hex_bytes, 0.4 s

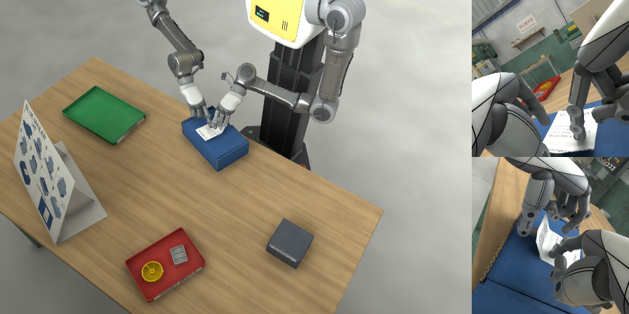R -103 1174 1060, 5 99 -9, 47 -10 -88, 0, tips 27 85 101, 32 119 131, 6 44 71, -11 40 63. L -27 1155 993, -28 89 -35, 35 43 83, 21, tips 15 -25 122, 17 -77 123, 7 -48 80, -11 -43 71. Base. Camera 2052, 3 81 59, 100 -4 0

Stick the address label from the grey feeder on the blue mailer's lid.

8007FF81F800800800FFF800800800800800800800800800800800800800800800800800800CBB800800800800800800800800800800800800800800800
